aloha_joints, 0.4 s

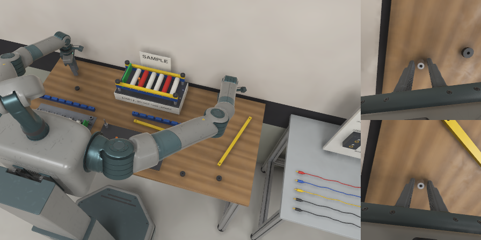R joints 65 42 -83 45 85 -69 -103, 701 -519 823, 0 1 -100, -96 -27 0, 35. L joints 66 34 -84 48 80 -71 -53, 733 405 823, 0 0 -100, -92 -39 0, 35. Torso joints 829. Base. Camera -246 -531 2235, 50 14 -86, 28 -96 1
[1.154, 0.598, -1.458, 0.841, 1.395, -1.245, -0.917, 0.27, 1.137, 0.735, -1.456, 0.782, 1.476, -1.210, -1.795, 0.27, 0.829, 0.000, 0.000, 0.000]

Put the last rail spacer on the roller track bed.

[1.154, 0.596, -1.458, 0.839, 1.395, -1.245, -0.918, 0.00, 1.137, 0.735, -1.456, 0.782, 1.476, -1.212, -1.794, 0.00, 0.829, 0.000, 0.000, 0.000]
